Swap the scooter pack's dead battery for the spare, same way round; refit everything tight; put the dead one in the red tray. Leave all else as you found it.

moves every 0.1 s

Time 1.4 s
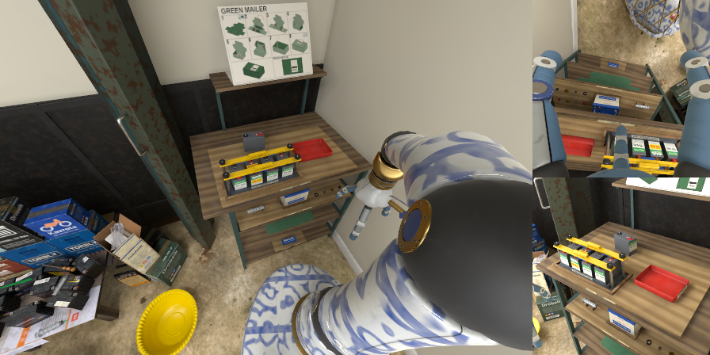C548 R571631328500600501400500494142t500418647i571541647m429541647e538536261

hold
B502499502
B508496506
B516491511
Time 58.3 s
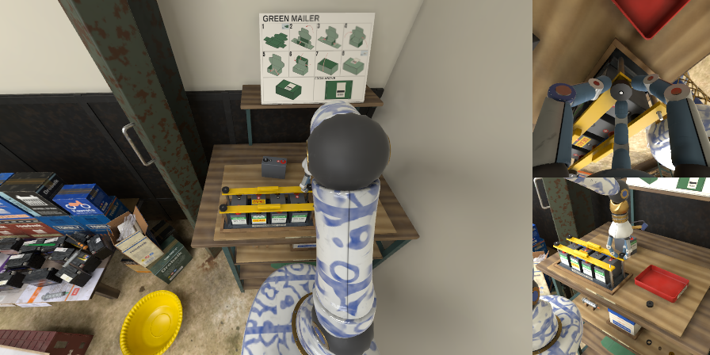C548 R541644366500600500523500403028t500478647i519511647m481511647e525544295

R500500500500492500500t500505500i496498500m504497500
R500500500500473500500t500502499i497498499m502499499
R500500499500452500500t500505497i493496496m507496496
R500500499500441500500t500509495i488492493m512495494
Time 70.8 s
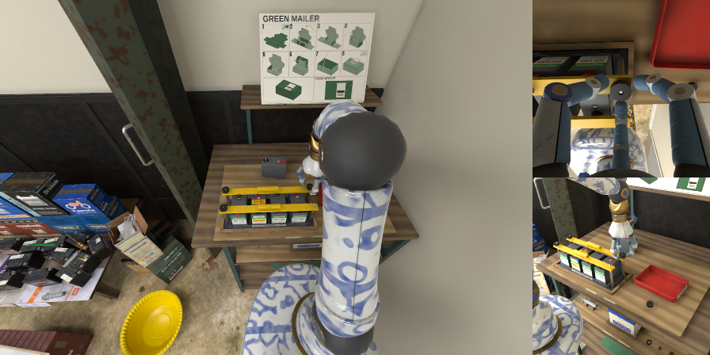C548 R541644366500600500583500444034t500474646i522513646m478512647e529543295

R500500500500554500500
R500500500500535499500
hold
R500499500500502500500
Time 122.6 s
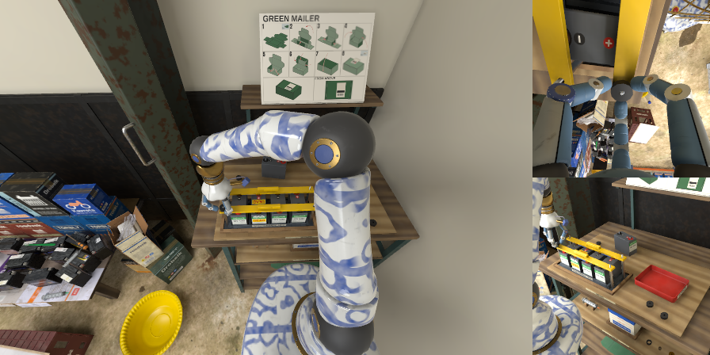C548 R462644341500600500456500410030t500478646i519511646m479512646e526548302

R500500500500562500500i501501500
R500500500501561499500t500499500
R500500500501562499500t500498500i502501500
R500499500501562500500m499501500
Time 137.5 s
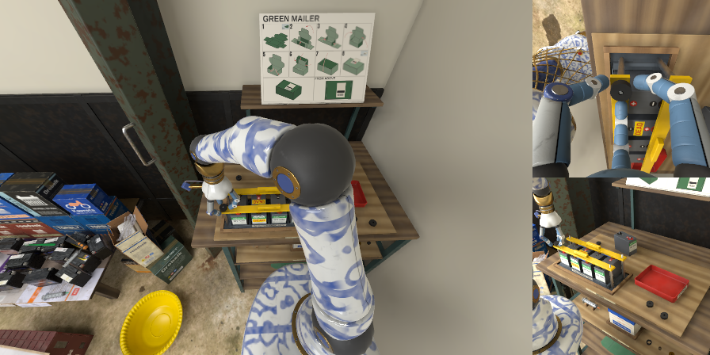C548 R462644341500600500544500590035t500475646i522513647m478513646e515545290

R500499500501562499500
R500500500501562500500
R500500500501562500500
R500500499500561500500
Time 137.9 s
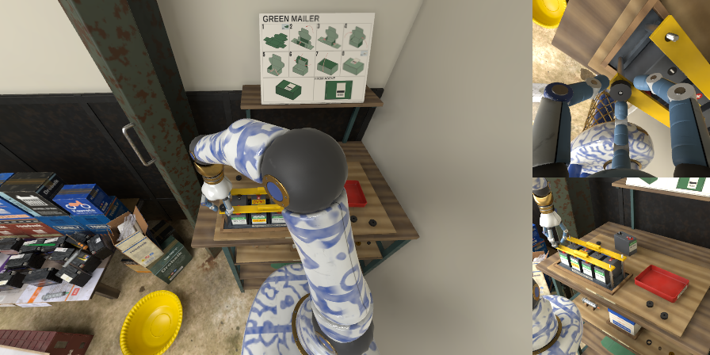C548 R462644341500600500599500511035t500475646i522513647m478513646e512545288

R500499499500557500500
R500500500500537500500
R500500500501515500500
hold
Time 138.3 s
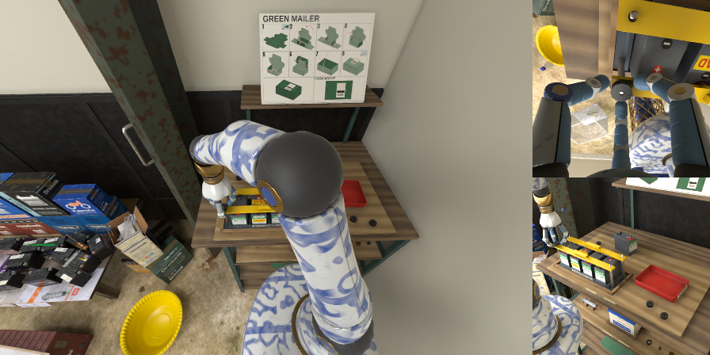C548 R462644341500600500594500467035t500475646i522513647m478513646e510545286

hold
R500499501500498500500t500503500i498498500m502499500
R500499501500497500500t500505500i496497500m504498500
R501499500500496500500i496497500
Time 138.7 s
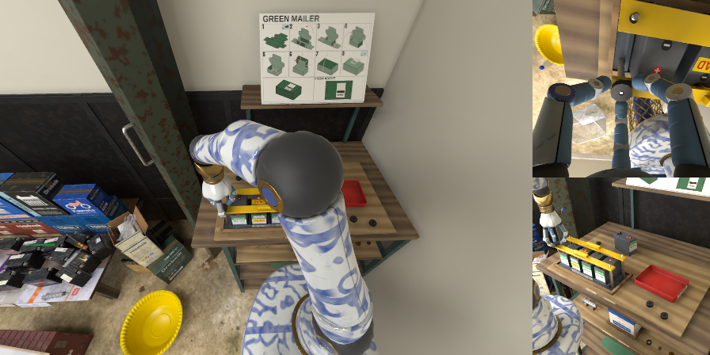C548 R462644341500600500595500470029t500478646i520511647m481511646e510545286

R501500500500492500500t500505500i496498500m504498500
R500500500499473500500t500501500i499500500m500499500
R500500500499452500500t500505498i493496497m506496497
R500500500500441500500t500508496i489493494m511494495
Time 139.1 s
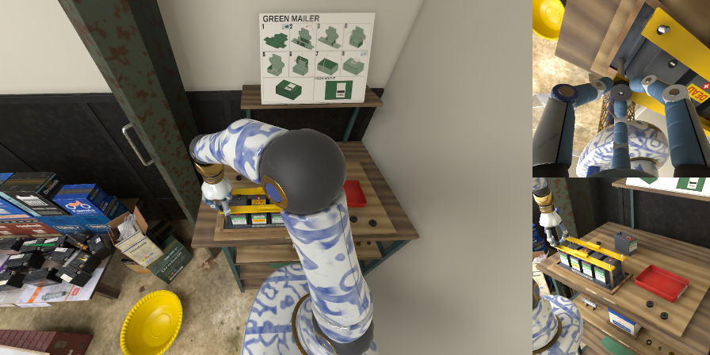C548 R462644341500600500599500517023t500481646i516510646m482509646e511545287

R501499500500439500500t500511494i486491492m515493492
R501499499499439500500t500512494i486492492m516493492
R501499500499438500500t500513494i485492492m516492492
R501499500499438500500
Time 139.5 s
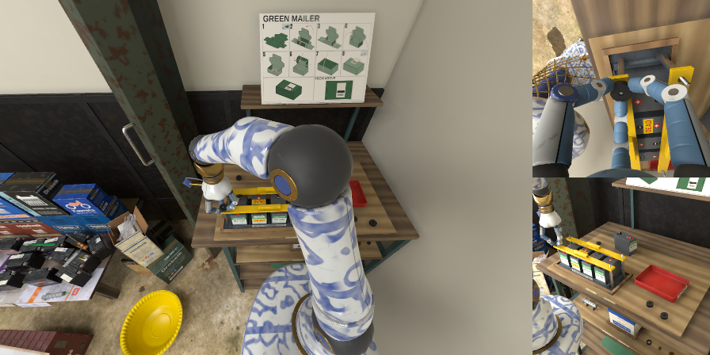C548 R462644341500600500549500587021t500481646i516509645m484509645e514545290

R501499500499438500500
R501499500499438501500
R501499500499439501500
R501499500499439500500
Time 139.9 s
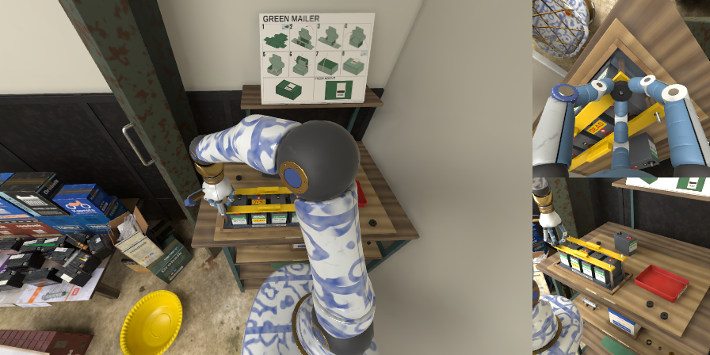C548 R462644341500600500463500593021t500482646i516509645m484509646e516545292

R501499501500438500500
R501499501500438500500e510502509
R501499501499438500500
R500499501499438500500
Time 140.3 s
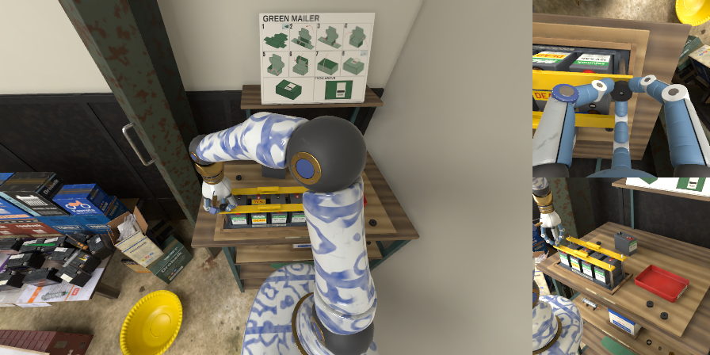C548 R462644341500600500404500529021t500482646i516509646m484509645e520545296

R500499501499438500500
R500499500499439500500
R500499500499439500500
R500499500500439501500
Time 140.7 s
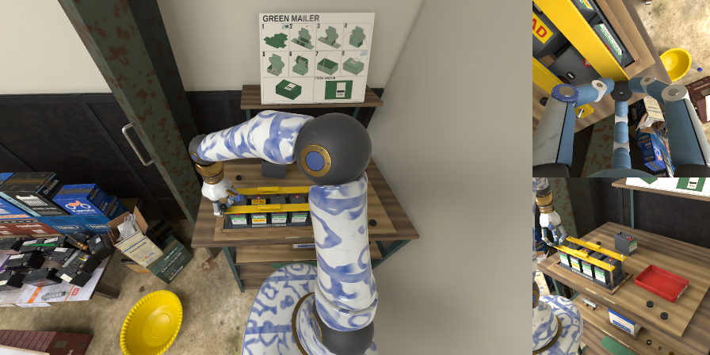C548 R462644341501600500412500453021t500482646i516509646m484509646e523546299

R500499500500439501500
R500499500499439500500
R500499500499438499500
R500499500500438500500
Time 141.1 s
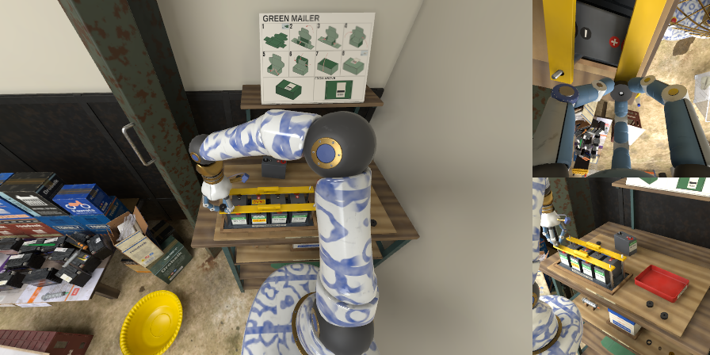C548 R462644341501600500492500400021t500482646i516509646m483509646e527548303

R500499500500439501500
R500499500499439500500i485493492m516491491
R500499499499443500500
R500499499500463500500
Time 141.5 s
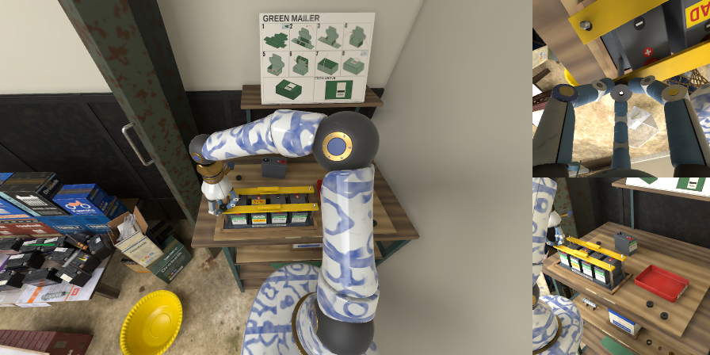C548 R462644341500600500568500427021t500482646i516509645m483509646e531551309

hold
R500499499500498500500
hold
Rt500509496i488495495m512494494
R500499499500501500500t500503499i496498498m504498498
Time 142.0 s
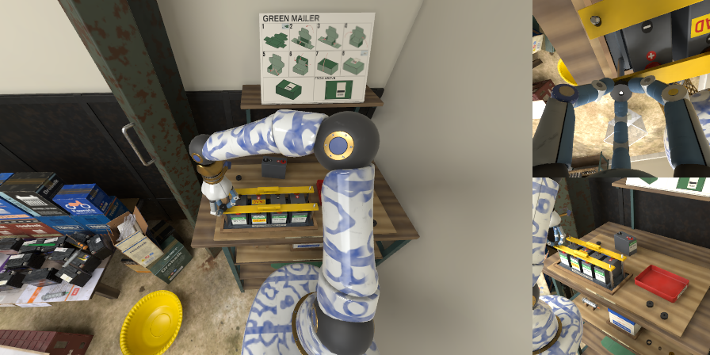C548 R462644341500600500572500431021t500481646i516509646m483509646e532552310

R500499499500506500500t500499500i501500500m499500500
R500499499500525500500t500499500i501501500m499501500
R500500499501546500500t500499500i501501500m499501500
R500500500501556500500t500498500i501502500m498501500
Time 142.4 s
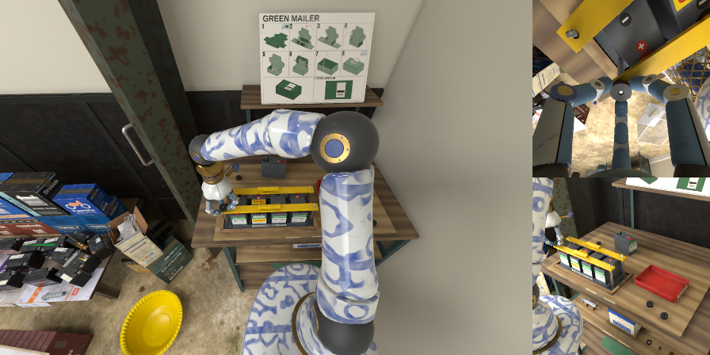C548 R462644341500600500535500406026t500479646i518510646m482511646e530550307

R500499500500558500500t500497500i502502500m497501500
R501499501500559500500t500497499
R501500500501558500500
R500500500501558499500t500498500i502501500m499501500
